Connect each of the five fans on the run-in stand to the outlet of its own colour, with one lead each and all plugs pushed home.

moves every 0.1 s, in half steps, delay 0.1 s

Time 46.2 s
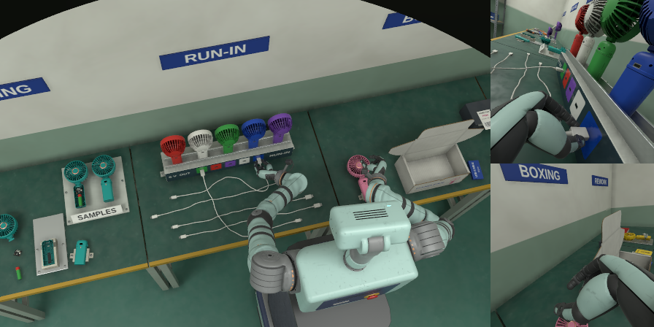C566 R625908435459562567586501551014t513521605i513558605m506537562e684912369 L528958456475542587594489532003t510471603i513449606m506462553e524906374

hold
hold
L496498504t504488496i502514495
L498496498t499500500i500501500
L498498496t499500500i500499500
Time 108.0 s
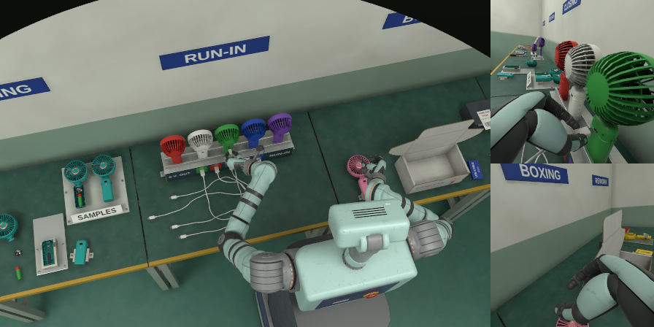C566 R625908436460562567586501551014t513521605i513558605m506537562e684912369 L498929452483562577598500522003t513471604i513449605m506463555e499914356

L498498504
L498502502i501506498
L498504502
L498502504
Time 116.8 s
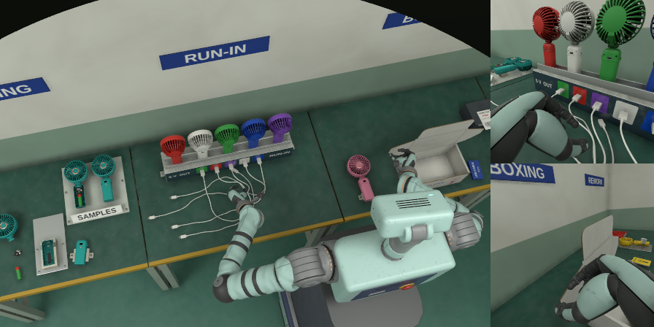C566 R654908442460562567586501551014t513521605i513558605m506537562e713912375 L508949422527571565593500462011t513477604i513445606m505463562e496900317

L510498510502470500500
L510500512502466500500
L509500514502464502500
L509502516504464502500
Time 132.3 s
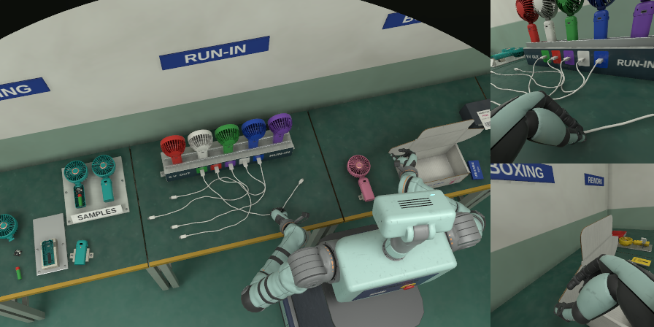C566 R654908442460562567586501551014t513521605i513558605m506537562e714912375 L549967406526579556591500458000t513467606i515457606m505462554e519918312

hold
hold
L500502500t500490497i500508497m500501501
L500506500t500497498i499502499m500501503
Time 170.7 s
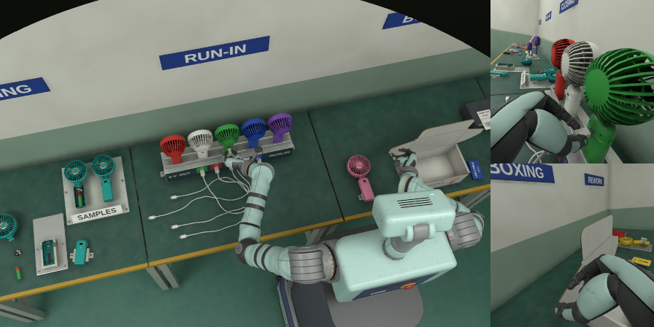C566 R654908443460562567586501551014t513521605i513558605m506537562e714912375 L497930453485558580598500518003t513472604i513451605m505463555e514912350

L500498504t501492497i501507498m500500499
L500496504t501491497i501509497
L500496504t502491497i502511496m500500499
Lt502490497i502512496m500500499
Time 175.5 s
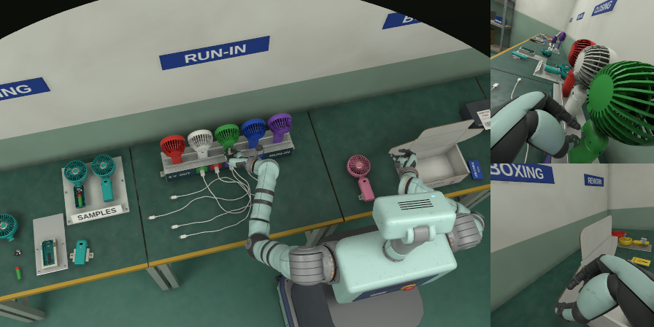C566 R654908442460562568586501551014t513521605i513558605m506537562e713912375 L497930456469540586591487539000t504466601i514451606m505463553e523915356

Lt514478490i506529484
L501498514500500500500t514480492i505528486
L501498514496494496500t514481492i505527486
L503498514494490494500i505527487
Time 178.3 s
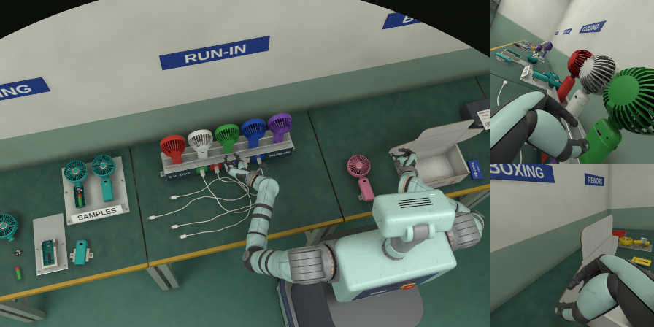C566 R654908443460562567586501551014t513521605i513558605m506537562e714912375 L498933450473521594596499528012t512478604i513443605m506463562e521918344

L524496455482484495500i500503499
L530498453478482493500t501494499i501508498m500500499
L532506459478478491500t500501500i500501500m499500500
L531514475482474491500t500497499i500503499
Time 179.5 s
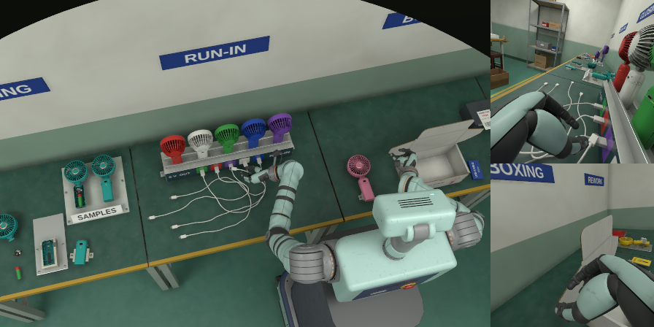C566 R654908443460562567586501551014t513521605i513558605m506537562e714912375 L512948441438555556566499575007t513475604i513447605m505463563e540918362

L489526516490474490500
L494514508494484494500
hold
L498496496500500498500
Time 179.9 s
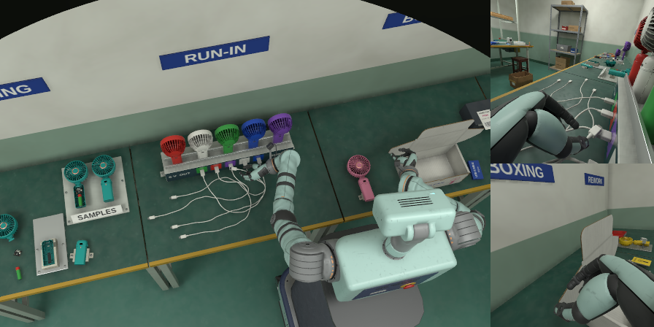C566 R654909443460562567586501551014t513521605i513558605m506537562e714912375 L511953444433561542553501585007t513475605i513447605m505463562e545910375

hold
hold
hold
hold
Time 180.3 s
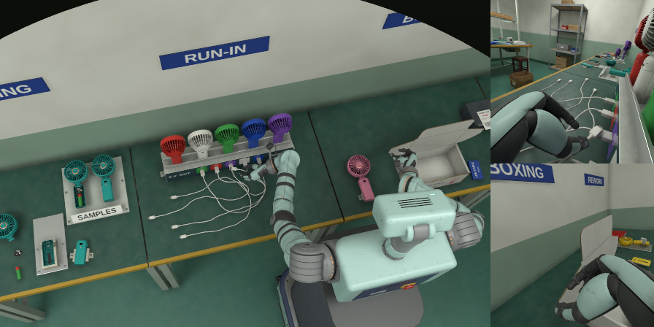C566 R654908442460562567586501551014t513521605i513558605m506537562e714912375 L511953443433561542553500585007t513475605i513447605m505463562e545910375

L488508506
L478518509500502500500
L480516509
L486510507
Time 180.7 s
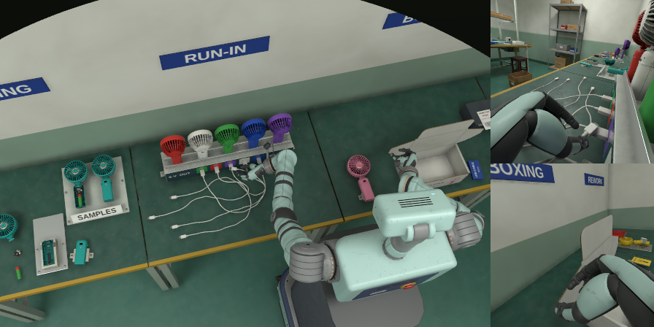C566 R654908443460562567586501551014t513521605i513558605m506537562e714912375 L508956445433561542554501584007t513475605i513447605m505463562e545909377

L492504502
hold
hold
hold
hold
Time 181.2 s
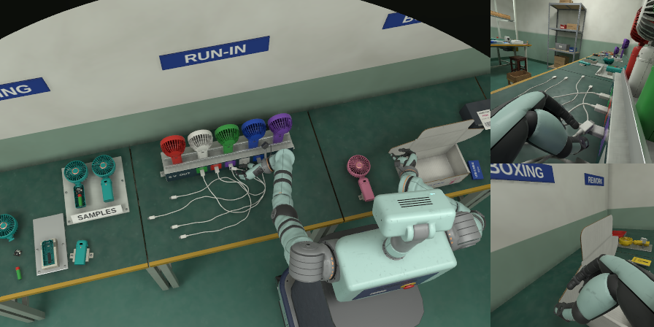C566 R654908443460562567586501551014t513521605i513558605m506537562e714912375 L506957446434561543554500584007t513475605i513447605m505463562e546907379

L498498496
hold
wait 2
Lt500494500i500503501
hold
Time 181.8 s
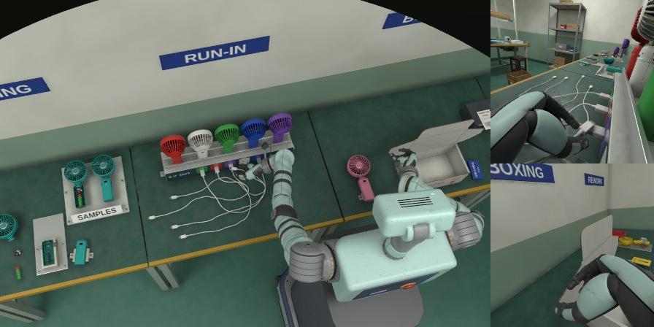C566 R654908443460562567586501551014t513521605i513558605m506537562e714912375 L506957446434561543554500584007t513475605i513447605m505463562e546907379

Li501505500
Lt500496499i501505499
Lt500493497i501508497m500500498
Lt500491497i501508497m500500497
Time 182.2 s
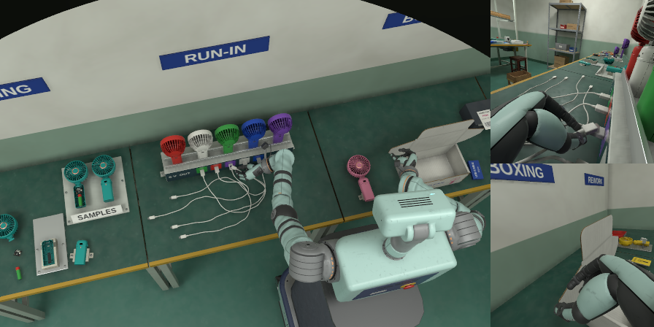C566 R654908443460562567586501551014t513521605i513558605m506537562e714912375 L506957446434561543554500584000t513469604i514452605m505463562e546907379

hold
Lm500500497
hold
Lm500500497
hold
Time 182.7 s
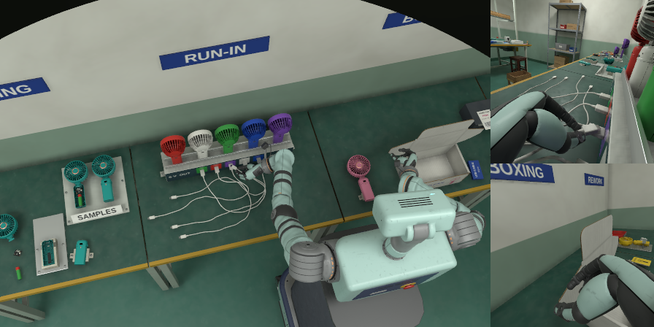C566 R654908443460562567586501551014t513521605i513558605m506537562e714912375 L506957446434561543554500584000t513467604i514453605m505463558e546907379

L502492492
L505482484m500500498
L505474478500504500500
L503468476502512500500
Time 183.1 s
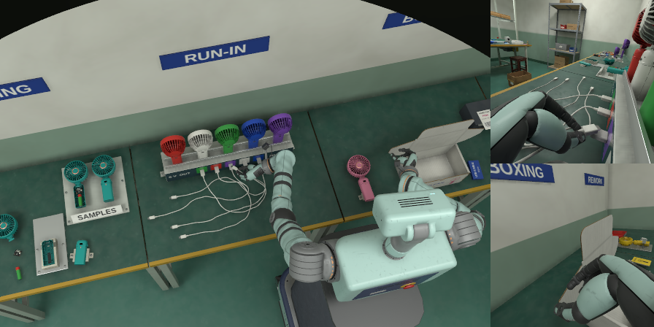C566 R654909443460562567586501551014t513521605i513558605m506537562e714912375 L507955444434562543555500584000t513467604i514453605m505463556e545909376

L499466476502520500500m500500498
L493468476502528502500e462530437
L491470480502532502500e458526436
L491470482502532502500m500499498
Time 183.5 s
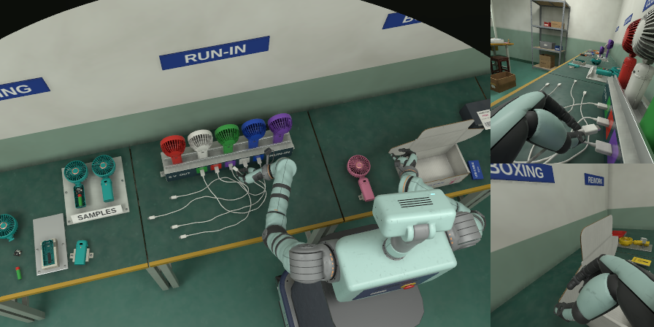C566 R654908443460562567586501551014t513521605i513558605m506537562e714912375 L507948440442561554568499573000t513467604i514453605m505463554e538917363

L489470484502534502500
L489470486502534502500
L488468492502532502500
L486464497500532502500
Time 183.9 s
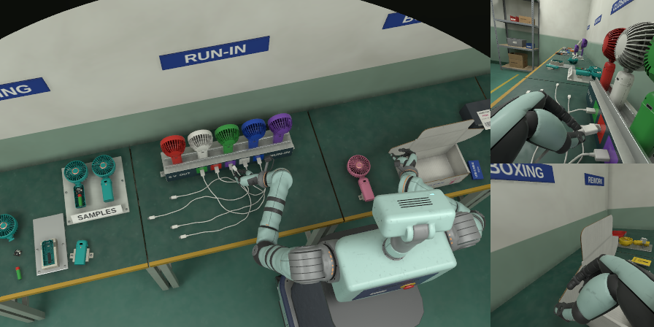C566 R654908443460562567586501551014t513521605i513558605m506537562e714912375 L505943437456560567583499556000t513467604i514453605m505462552e529920350

L482462505498534500500
L479460513498534500500
L481462523498528500500
L483470529498522498500
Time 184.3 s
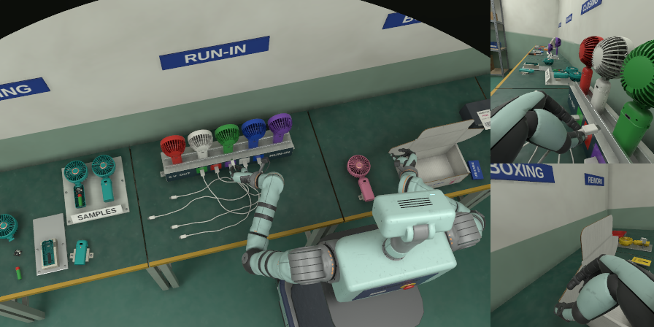C566 R654908443460562567586501551014t513521605i513558605m506537562e714912375 L502934440475561575595500531000t513467604i514453605m505462552e520918343

L485480529500514498500
L491488526500506500500
L495494516
L500496506
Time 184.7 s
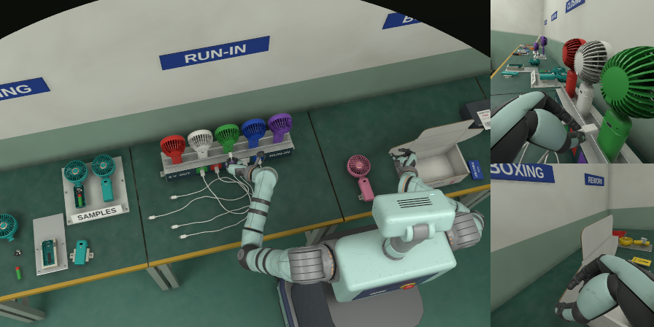C566 R654909443460562567586501551014t513521605i513558605m506537562e713912375 L499931446483562577597500522000t513467604i514453605m505462552e516915346

hold
hold
L500496502496496512500
L500496508491494524500
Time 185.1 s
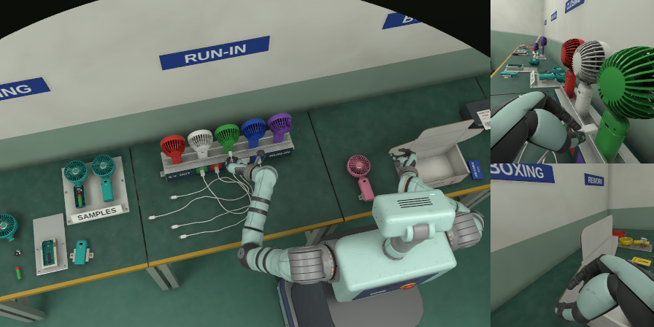C566 R654908443460562567586501551014t513521605i513558605m506537562e714912375 L499931447483562577597500522000t513467604i514453605m505462552e516915347

L500496510493496518500
L500498508
L500496506
L498496504e496494506
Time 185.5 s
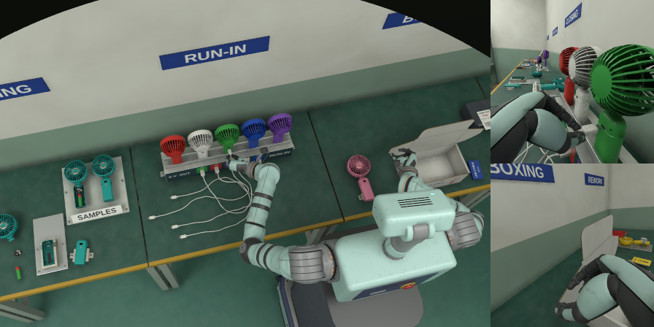C566 R654909443460562567586501551014t513521605i513558605m506537562e713912375 L499931449473563573596512525000t513467604i514453605m505462552e518914351

L498498502e494494506
L500498502
L500496504
L500496506
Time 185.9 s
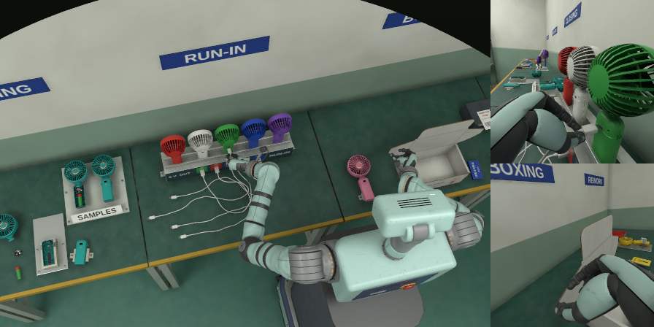C566 R654908442460562567586501551014t513521605i513558605m506537562e714912375 L498931450473562573596512525000t513467604i514453605m505462552e517913352

L500498506
L498498506
hold
hold
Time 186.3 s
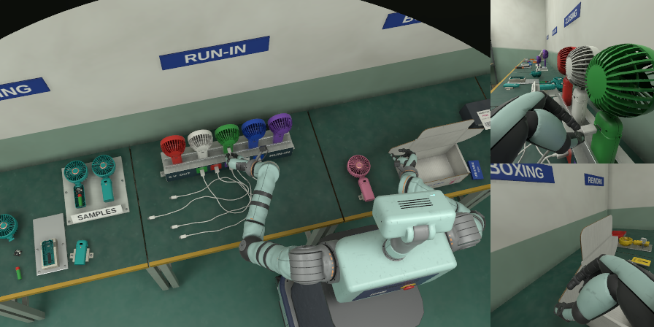C566 R654908442460562567586501551014t513521605i513558605m506537562e713912375 L498931451473562573596512525000t511467604i514453605m505462552e517913353

hold
hold
L500498500
L502498498
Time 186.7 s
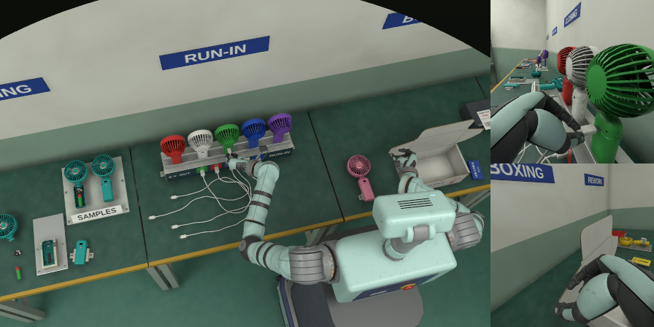C566 R654908442460562567586501551014t513521605i513558605m506537562e713912375 L498931451473562573596512525000t511467604i514453605m505462552e517913353

L502498498502498494500
L502498496502498490500
L502496498502498492500
L500496500500498496500
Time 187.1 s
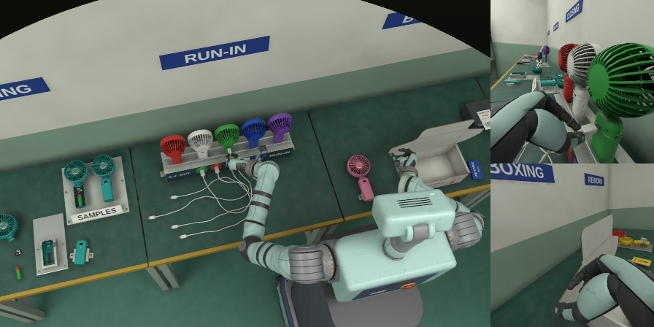C566 R654909443460562567586501551014t513521605i513558605m506537562e713912375 L498931451475563574596507526000t512467604i514453605m505462552e517913352

L500496504
L500496506
hold
L498498506
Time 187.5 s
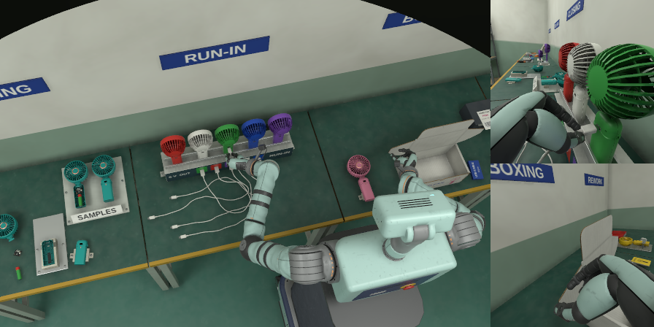C566 R654908442460562567586501551014t513521605i513558605m506537562e713912375 L498931451475563573596506527000t512467604i514453605m505462552e518913353

hold
hold
L500500504512500502500
L500502504524500505500
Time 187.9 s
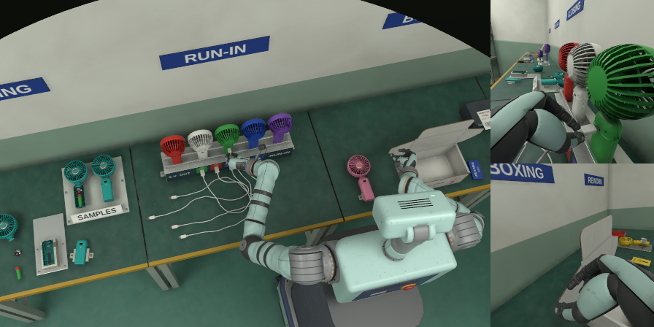C566 R654908442460562567586501551014t513521605i513558605m506537562e713912375 L498931451475562574596506527000t511467604i514453605m505462552e518913353

L500502502528500507500
L500502502528500507500
L500504504528500507500
L500504504530500507500
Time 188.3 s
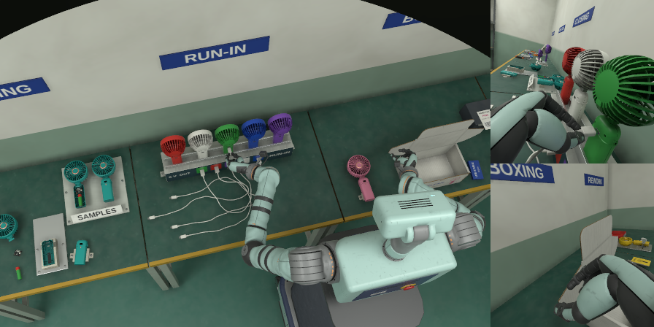C566 R654908442460562567586501551014t513521605i513558605m506537562e713912375 L498931451472545585596505529000t511467604i514453605m505462552e520916349

L500504504530500507500
L500502504526502507500
L500500506516502505500
hold
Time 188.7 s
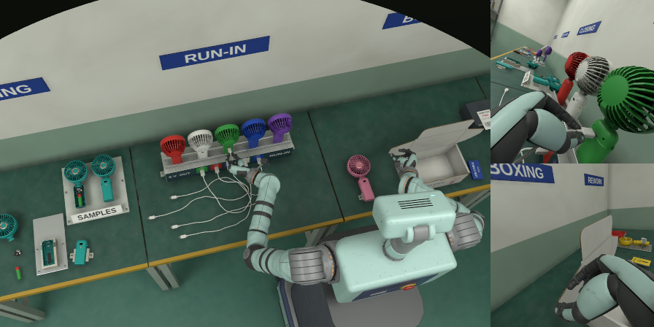C566 R654908442460562567586501551014t513521605i513558605m506537562e713912375 L498931451471526592596504529000t511467604i514453605m505462552e521918347

L500498506502500500500
hold
hold
L500498506502500492500
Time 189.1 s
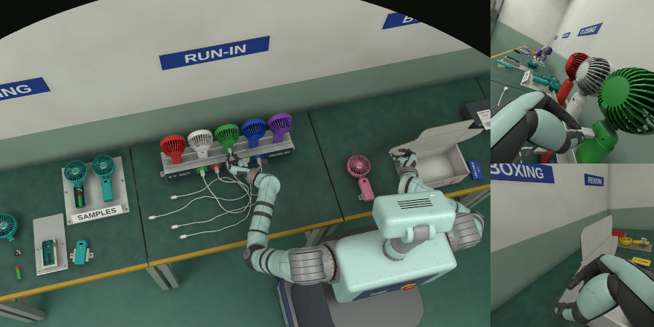C566 R654908442460562567586501551014t513521605i513558605m506537562e713912375 L498931451471525592596503529000t511467604i514453605m505462552e521918346

L500498506505500486500
L500496506505500484500
L500496506505502482500
L498496508502502488500
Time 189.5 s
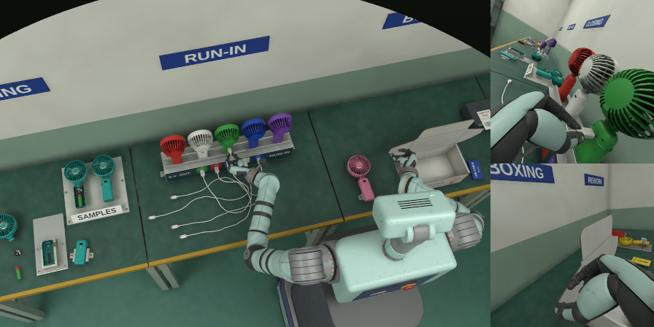C566 R654908442460562567586501551014t513521605i513558605m506537562e713912375 L499931451473525593595493530000t511467604i514453605m505462552e521918346

L498498508502500494500
L500498510
L500498512500500498500
hold
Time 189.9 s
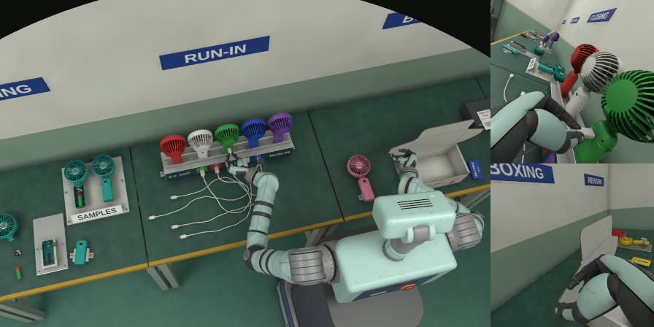C566 R654908442460562568586501551014t513521605i513558605m506537562e713912375 L498931451474525593595488530000t511467604i514453605m505462552e521918346

hold
L498496512498502500500
L497496514
L499496514498500500500
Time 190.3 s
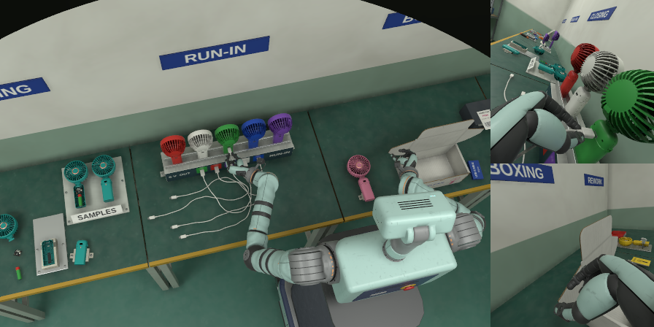C566 R654908442460562568586501551014t513521605i513558605m506537562e713912375 L498931451475526593595488529000t511467604i514453605m505462552e521918346

L499496514498500498500
L497496516
L497496516500502498500
hold
